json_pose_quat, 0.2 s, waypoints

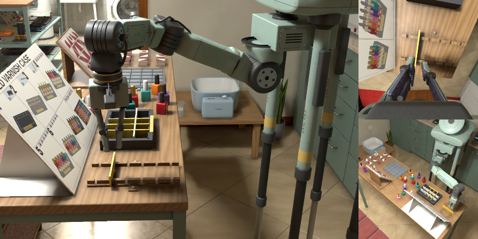R 735 350 107, -1 -1 -100, -100 5 1, 16. Base. Camera 790 1277 562, -21 -89 -40, -97 22 1
{"arm": {"position": [0.735, 0.350, 0.107], "rotation": [0.005, 0.690, -0.724, -0.001], "gripper": 0.016}, "base": [0.000, 0.000, 0.000]}

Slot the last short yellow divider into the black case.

{"arm": {"position": [0.744, 0.371, 0.104], "rotation": [0.003, 0.651, -0.759, 0.003]}}
